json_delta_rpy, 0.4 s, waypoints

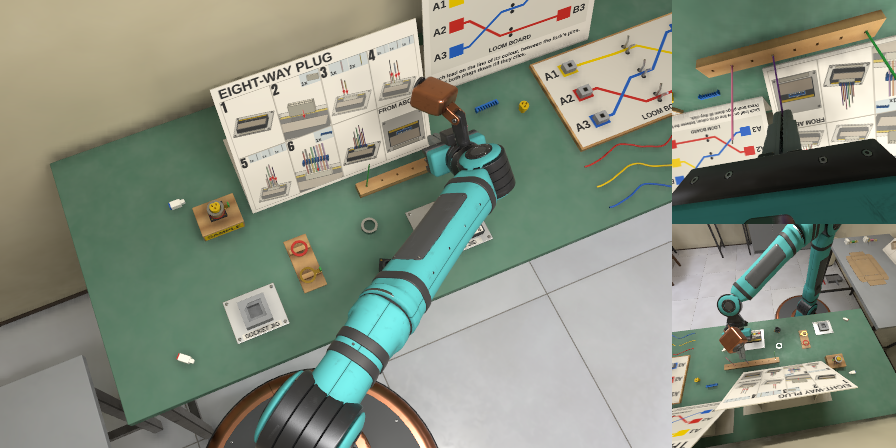R 622 -321 131, 70 18 -70, -25 97 -1, 1. Camera -30 -27 1392, 37 -5 -93, -14 -99 0

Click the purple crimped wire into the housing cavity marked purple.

{"arm": {"position": {"x": -2.2, "y": -1.5, "z": 31.4}, "rotation": {"roll": -0.1, "pitch": -0.1, "yaw": 0.0}, "grip": 0.00}}
